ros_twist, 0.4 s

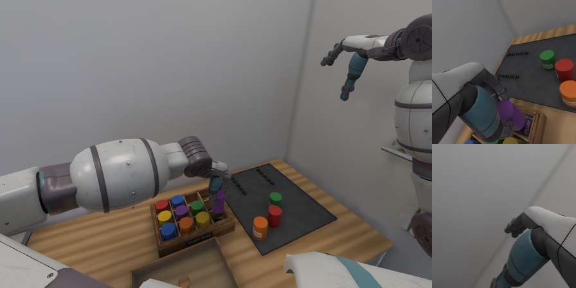R 788 99 539, 52 24 -82, 74 35 57, 119, tips 21 -14 152, 30 130 154, 6 130 155. L 575 428 167, 0 1 -100, -100 7 0, 42, tips 21 -26 153, 34 -88 155, 9 -89 154. Base. Camera 62 257 663, 83 28 -48, 30 -95 -3

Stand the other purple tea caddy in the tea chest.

right_twist: {linear: {x: 0.000, y: 0.000, z: 0.000}, angular: {x: 0.00, y: 0.00, z: 0.00}}
right_gripper: {position: 0.119}
right_thumb: {thumb_x: 0.000, thumb_y: 0.000, thumb_z: 0.000}
right_index: {index_x: 0.000, index_y: 0.000, index_z: 0.000}
right_middle: {middle_x: 0.000, middle_y: 0.000, middle_z: 0.000}
left_twist: {linear: {x: 0.000, y: 0.000, z: -0.138}, angular: {x: -0.02, y: -0.02, z: -0.01}}
left_gripper: {position: 0.027}
left_thumb: {thumb_x: -0.001, thumb_y: 0.030, thumb_z: 0.008}
left_index: {index_x: 0.002, index_y: -0.013, index_z: 0.005}
left_middle: {middle_x: 0.001, middle_y: -0.013, middle_z: 0.005}
cmd_vel: {linear: {x: 0.000, y: 0.000}, angular: {z: 0.000}}
